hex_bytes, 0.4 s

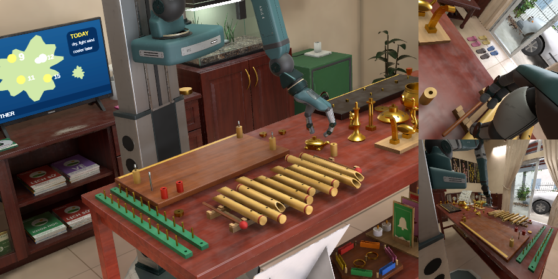R 279 657 1705, 0 100 0, 82 0 -58, 34, tips 15 22 125, 24 71 125, 7 71 125. Base. Camera 1551, -4 36 93, 100 10 0

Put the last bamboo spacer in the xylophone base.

B4E86D96F7F5800677A59800800800800800800800800800800800800
